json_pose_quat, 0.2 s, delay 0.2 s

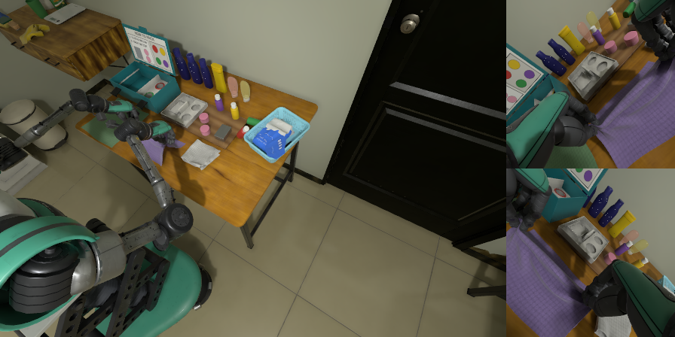R 543 37 792, 0 1 -100, 99 14 1, 0, tips 15 43 124, 21 49 125, 2 51 126, -12 47 122, -28 49 109. L 561 226 792, 0 2 -100, -95 30 1, 0, tips 14 -45 124, 23 -54 126, 3 -51 125, -13 -47 122, -28 -49 109. Base. Camera 227 -613 1528, 42 30 -86, 48 -87 -7
{"right": {"position": [0.543, 0.037, 0.792], "rotation": [0.001, -0.655, -0.756, -0.004], "gripper": 0.000, "thumb": [0.015, 0.043, 0.124], "index": [0.021, 0.049, 0.125], "middle": [0.002, 0.051, 0.126], "ring": [-0.012, 0.047, 0.122], "little": [-0.028, 0.049, 0.109]}, "left": {"position": [0.561, 0.226, 0.792], "rotation": [0.003, -0.591, 0.807, 0.008], "gripper": 0.000, "thumb": [0.014, -0.045, 0.124], "index": [0.023, -0.054, 0.126], "middle": [0.003, -0.051, 0.125], "ring": [-0.013, -0.047, 0.122], "little": [-0.028, -0.049, 0.109]}, "base": [0.000, 0.000, 0.000]}

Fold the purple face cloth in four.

{"right": {"position": [0.560, 0.035, 0.837], "rotation": [0.001, -0.655, -0.756, -0.003], "thumb": [0.020, 0.077, 0.105], "index": [0.019, 0.029, 0.116], "middle": [0.005, 0.040, 0.120], "little": [-0.027, 0.050, 0.109]}, "left": {"position": [0.578, 0.225, 0.837], "rotation": [0.000, -0.591, 0.807, 0.003], "thumb": [0.020, -0.078, 0.105], "index": [0.019, -0.033, 0.116], "middle": [0.005, -0.041, 0.120], "little": [-0.027, -0.049, 0.109]}}
